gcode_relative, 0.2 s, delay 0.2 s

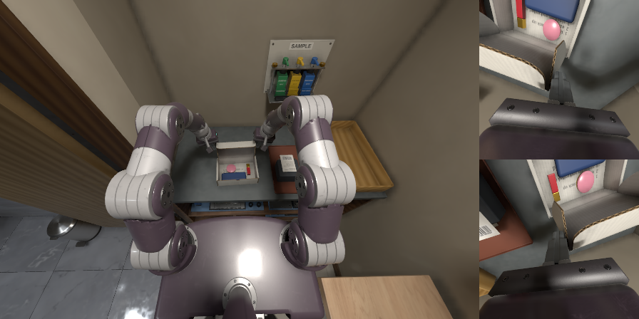R 549 -110 1042, 20 22 -95, 2 97 23, 0. L 541 121 1040, 20 -20 -96, -12 97 -22, 0. Base. Camera 14 -1 1710, 55 -1 -83, -2 -100 0

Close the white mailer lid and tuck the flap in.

T1 G91 G1 X-24.5 Y-1.3 Z-14.1 A0.0 B2.7 C0.6 S0.0
T2 G91 G1 X-24.4 Y-0.8 Z-13.6 A-0.2 B2.5 C-0.7 S0.0
